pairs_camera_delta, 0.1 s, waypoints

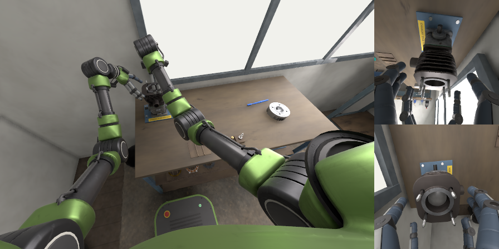R -174 -228 740, 0 58 82, 22 80 -56, 119, tips 0 -69 146, 12 68 147, -12 68 147. L -261 -201 743, 56 36 75, -23 -80 56, 120, tips 0 69 145, 12 -68 147, -12 -67 147. Base. Camera 709, 0 -57 -82

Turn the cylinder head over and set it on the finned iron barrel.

R: position x=+0 y=-25 z=-36 rotation rx=-0.1 ry=+0.0 rz=+0.0 grip=-1 thumb thumb_x=+0 thumb_y=-1 thumb_z=+0 index index_x=+0 index_y=+0 index_z=+0 middle middle_x=+0 middle_y=+0 middle_z=+0 | L: position x=-24 y=-16 z=-33 rotation rx=-0.3 ry=+0.4 rz=+0.4 grip=+1 thumb thumb_x=+0 thumb_y=+0 thumb_z=+0 index index_x=+0 index_y=+0 index_z=+0 middle middle_x=+0 middle_y=-1 middle_z=+0 | base forward=+0 left=+0 turn_left=+0.0
